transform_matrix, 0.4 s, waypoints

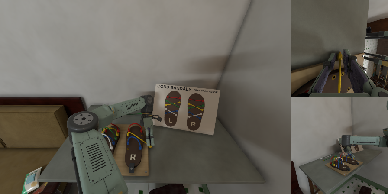R 646 6 32, -56 -15 -81, -81 -6 58, 23. Base. Camera 245 6 606, 84 6 -54, 7 -100 0
matrix: 0.132 -0.815 -0.565 0.646 -0.987 -0.056 -0.150 0.006 0.090 0.577 -0.812 0.032; gripper: 0.023
base: 0.000 0.000 0.000

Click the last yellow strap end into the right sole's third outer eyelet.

matrix: 0.131 -0.817 -0.561 0.643 -0.987 -0.055 -0.151 0.004 0.093 0.574 -0.814 0.027
